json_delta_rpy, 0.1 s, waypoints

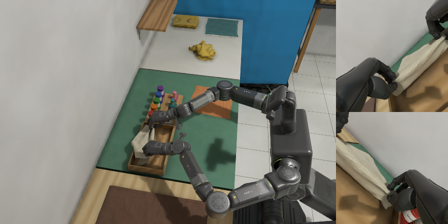R 760 -74 62, 42 0 -91, 89 21 41, 0, tips 15 44 122, 25 53 124, 1 53 125, -11 43 56, -22 41 51. L 728 127 87, 42 0 -91, -89 18 -41, 0, tips 17 -43 122, 23 -55 125, 6 -53 124, -10 -43 56, -22 -42 51. Base. Camera 431 1017 1327, 15 -69 -71, -98 -20 -1

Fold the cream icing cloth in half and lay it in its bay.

{"right": {"position": {"x": 0.0, "y": -0.1, "z": -0.8}, "rotation": {"roll": 0.0, "pitch": 0.1, "yaw": 0.0}, "thumb": {"thumb_x": 3.7, "thumb_y": 23.7, "thumb_z": -12.7}, "index": {"index_x": -4.7, "index_y": -12.1, "index_z": -5.9}, "middle": {"middle_x": 4.2, "middle_y": -12.6, "middle_z": -7.7}, "ring": {"ring_x": -0.2, "ring_y": 0.2, "ring_z": -0.2}, "little": {"little_x": 0.3, "little_y": 0.0, "little_z": -0.1}}, "left": {"position": {"x": -0.1, "y": 0.7, "z": 0.7}, "rotation": {"roll": 0.0, "pitch": 0.1, "yaw": -0.1}, "thumb": {"thumb_x": 2.3, "thumb_y": -25.0, "thumb_z": -12.9}, "index": {"index_x": -2.7, "index_y": 14.1, "index_z": -6.3}, "middle": {"middle_x": -0.8, "middle_y": 10.6, "middle_z": -5.8}, "ring": {"ring_x": -0.1, "ring_y": -0.2, "ring_z": -0.2}, "little": {"little_x": 0.4, "little_y": 0.0, "little_z": -0.1}}, "base": {"forward": 0.3, "left": -0.3, "turn_left": 0.0}}
